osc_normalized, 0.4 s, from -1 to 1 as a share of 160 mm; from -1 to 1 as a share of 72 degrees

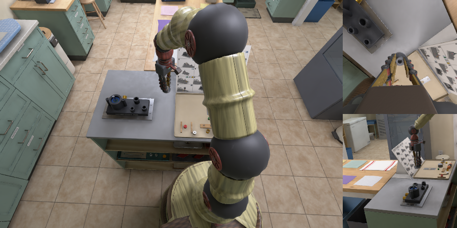R 619 1 162, -1 -1 -100, 53 -85 0, 23. Camera 42 169 862, 49 -17 -86, -32 -95 0

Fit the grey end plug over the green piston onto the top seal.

[0.114, 0.628, 0.114, -0.002, -0.006, 0.234, 0.70]
